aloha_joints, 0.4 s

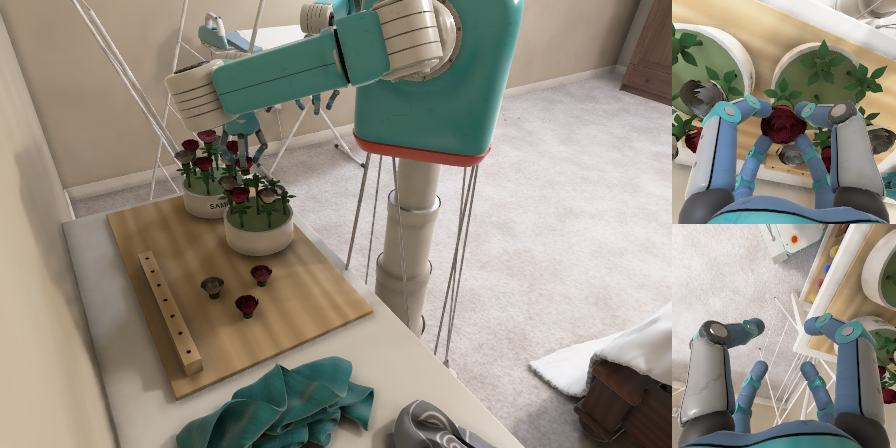R joints 60 52 -69 133 73 -90 70, 303 -177 267, 0 1 -100, 93 36 0, 54, tips 0 -33 123, 34 0 123, 0 34 123, -33 0 123. L joints 68 25 -77 92 -109 83 -80, 409 51 202, -1 0 -100, -93 -36 1, 36, tips 0 23 122, 25 0 122, 0 -26 123, -24 0 122. Torso joints 635. Base. Camera -41 955 723, 19 -79 -58, -96 -26 4
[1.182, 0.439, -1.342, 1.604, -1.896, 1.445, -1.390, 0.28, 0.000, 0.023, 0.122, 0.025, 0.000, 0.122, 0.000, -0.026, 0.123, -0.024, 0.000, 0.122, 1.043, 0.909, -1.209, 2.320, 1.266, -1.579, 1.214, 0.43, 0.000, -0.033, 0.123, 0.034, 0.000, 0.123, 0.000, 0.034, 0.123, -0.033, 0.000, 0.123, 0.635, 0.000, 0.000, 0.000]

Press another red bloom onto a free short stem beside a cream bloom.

[1.160, 0.426, -1.360, 1.575, -1.915, 1.418, -1.402, 0.17, 0.000, -0.001, 0.109, -0.006, 0.000, 0.104, 0.000, 0.008, 0.102, 0.008, 0.000, 0.103, 1.043, 0.909, -1.209, 2.320, 1.266, -1.579, 1.214, 0.43, 0.000, -0.033, 0.122, 0.034, 0.000, 0.123, 0.000, 0.034, 0.123, -0.033, 0.000, 0.124, 0.635, 0.000, 0.000, 0.000]
